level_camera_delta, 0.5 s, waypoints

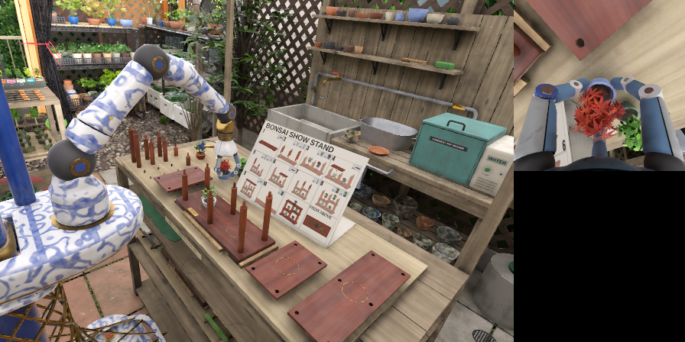R -82 580 1083, 2 100 0, 46 0 89, 38, tips 0 -26 146, 23 13 146, -24 14 146. Base. Camera 640, 4 46 89, 100 -8 0

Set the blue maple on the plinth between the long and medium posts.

R523347394500500501485t500510496i488493495m512493495 B500500500
